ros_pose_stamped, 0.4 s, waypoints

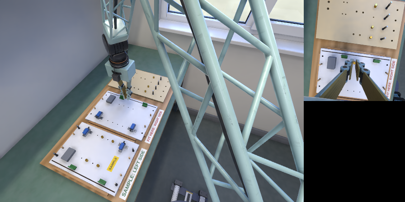R 527 593 97, 2 0 -100, 0 -100 0, 10. Camera 50 239 750, 59 24 -78, 38 -93 0
pose: {position: {x: 0.5271, y: 0.5930, z: 0.0970}, orientation: {x: -1.000, y: 0.000, z: -0.008, w: 0.000}}
gripper: {position: 0.0102}

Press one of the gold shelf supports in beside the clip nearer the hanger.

pose: {position: {x: 0.4906, y: 0.6040, z: 0.0794}, orientation: {x: -1.000, y: 0.000, z: 0.001, w: 0.001}}
gripper: {position: 0.0000}
